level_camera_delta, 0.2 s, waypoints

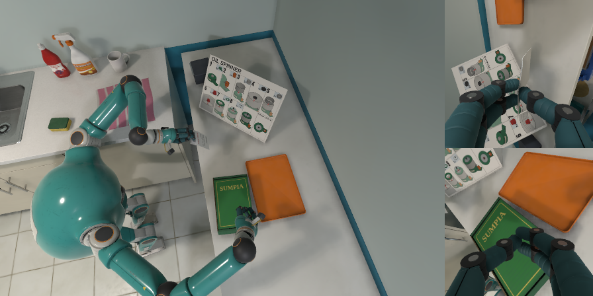R 53 998 242, 10 73 68, 72 42 -56, 0, tips 0 -5 145, 12 4 147, -12 5 146. L -180 970 563, 75 59 30, -60 80 -6, 0, tips 0 7 144, 12 -7 146, -12 -6 146. Base. Camera 1164, -4 89 46, 100 4 0

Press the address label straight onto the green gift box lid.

R501500500500499499500t500502499i500498499m500499500 L522506452499497500500t500494497i500505498m500506497 B500500500
